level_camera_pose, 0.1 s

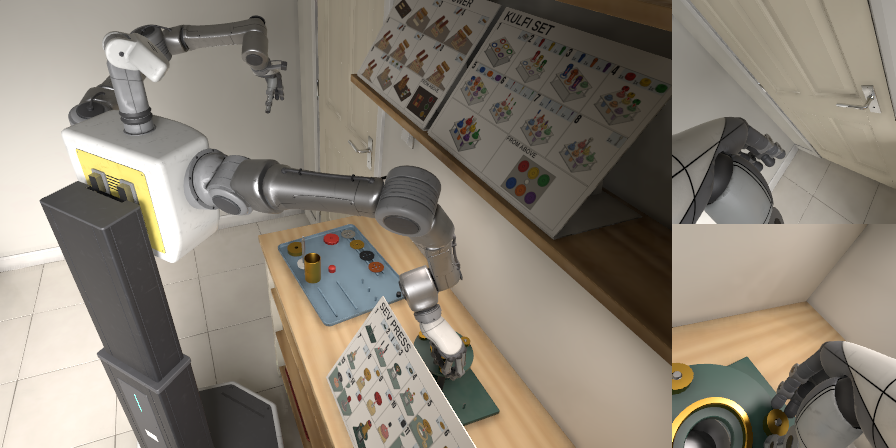R 277 965 723, 0 100 0, 63 0 -77, 26, tips 15 29 134, 26 71 136, 7 72 136, -11 43 71. L -205 595 1514, 0 100 0, -16 0 -99, 104, tips 9 10 133, 25 -112 135, 6 -113 135, -11 -113 131. Base. Camera 1083, 0 59 81, 100 -1 0
R569741431500600500563500423026t500500500i500500500m500500500r500500500 L449649629500600500484500401104t500500500i500500500m500500500r500500500 B500500500

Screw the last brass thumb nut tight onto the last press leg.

R569741431500600500562500421005t501505500i500493499m500494500
